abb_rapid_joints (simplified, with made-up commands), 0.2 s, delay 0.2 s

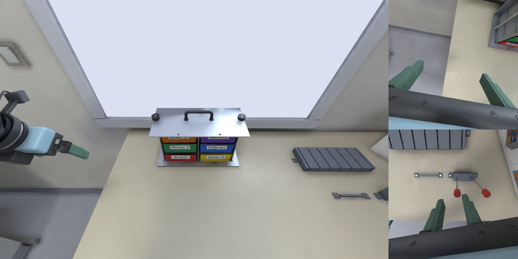R joints 103 77 -72 55 81 -102 -36, 401 -717 256, -2 1 -100, 22 -98 -2, 34. L joints 84 79 -53 135 79 -89 50, 400 346 269, 38 -1 -93, -5 -100 -1, 110. Torso joints 471. Base. Head 0 44. Camera 152 0 594, 72 0 -69, 0 -100 0
T_ROB_R: MoveAbsJ [103.3,77.3,-71.7,54.5,81.2,-101.9,-36.3], v10, fine, tool0;
T_ROB_R: g_MoveTo 33.7;
T_ROB_L: MoveAbsJ [83.7,79.3,-53.0,134.6,78.6,-88.9,49.6], v10, fine, tool0;
T_ROB_L: g_MoveTo 109.8;
Set_torso [471.0];
Set_base [0.0,0.0,0.0];
Set_head [-0.1,44.0];

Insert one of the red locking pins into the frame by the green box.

T_ROB_R: MoveAbsJ [103.5,77.2,-71.5,53.0,80.1,-101.7,-39.2], v30, fine, tool0;
T_ROB_L: MoveAbsJ [83.5,80.5,-52.7,135.2,78.8,-88.8,51.0], v30, fine, tool0;
Set_head [-0.2,44.0];
